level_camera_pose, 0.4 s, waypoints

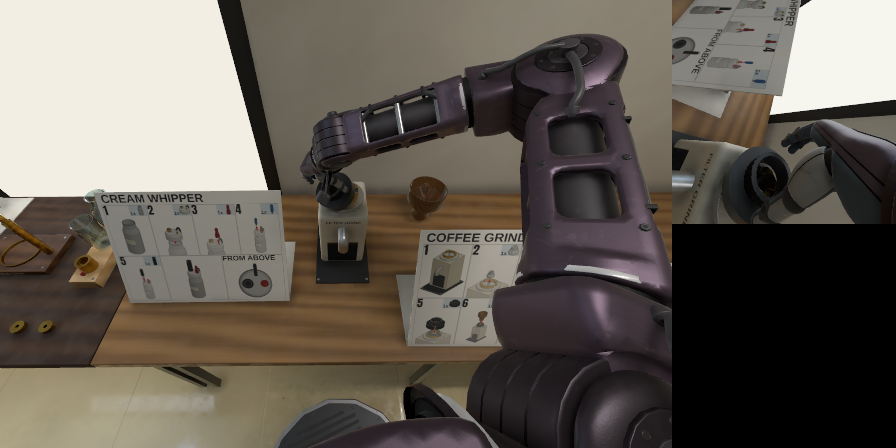R -19 418 450, 37 88 31, -82 15 55, 76, tips 13 -5 105, 20 83 105, 6 83 105, -8 34 55, -18 33 50. Base. Head -22 51. Camera 703, 0 78 63, 100 0 0
R495604362537588531418515555076t500500500i500500500m500500500r500500500l500500500 B500500500 E500500

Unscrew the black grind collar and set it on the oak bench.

R496608363537587531418515555075
